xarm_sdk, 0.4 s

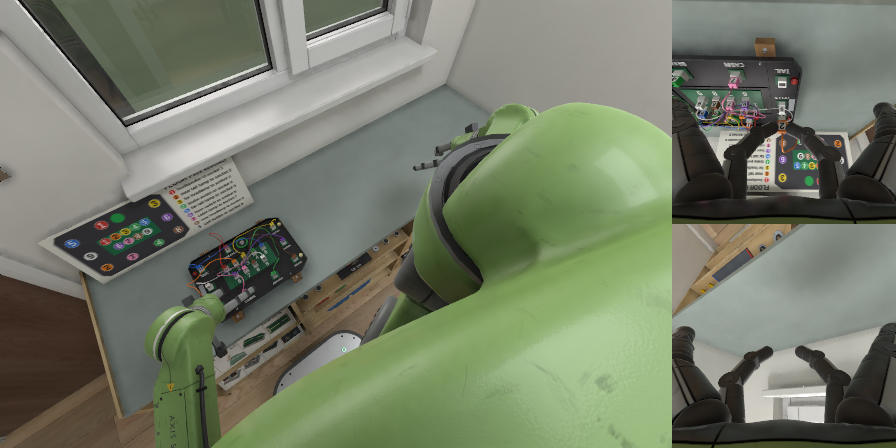R 322 -621 209, 44 -24 -87, 48 88 0, 126, tips 18 -98 131, 18 104 128, -18 21 146, -18 -22 147. L 385 117 116, 46 0 -89, 2 100 1, 126, tips 18 99 131, 18 -104 128, -18 -14 147, -18 10 145. Base. Camera 83 -41 790, 39 -29 -87, -60 -80 0
right.set_servo_cartesian([322.2, -621.4, 208.8, 180.0, 29.9, 151.1])
right.set_gripper_position(850)
right.move_thumb(18.3, -98.3, 131.3)
right.move_index(18.4, 103.7, 128.1)
right.move_middle(-18.4, 21.3, 146.4)
right.move_ring(-18.4, -21.7, 146.7)
left.set_servo_cartesian([385.3, 117.4, 115.9, 179.6, 27.6, 178.7])
left.set_gripper_position(850)
left.move_thumb(18.4, 98.6, 130.9)
left.move_index(18.4, -103.9, 128.0)
left.move_middle(-18.4, -13.8, 146.7)
left.move_ring(-18.4, 9.9, 145.1)
base.move(0.0, 0.0, 0.0)

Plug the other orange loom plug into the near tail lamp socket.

right.set_servo_cartesian([322.3, -621.4, 208.7, 180.0, 29.9, 151.1])
right.move_thumb(18.3, -98.4, 131.2)
right.move_index(18.4, 104.0, 127.8)
right.move_middle(-18.4, 21.1, 147.0)
left.set_servo_cartesian([385.4, 116.9, 84.1, 178.0, 29.1, 176.7])
left.move_thumb(18.4, 98.5, 131.0)
left.move_index(18.4, -103.9, 127.4)
left.move_middle(-20.9, -3.8, 143.2)
left.move_ring(-17.4, 1.1, 141.2)
base.move(0.0, -0.1, 0.0)
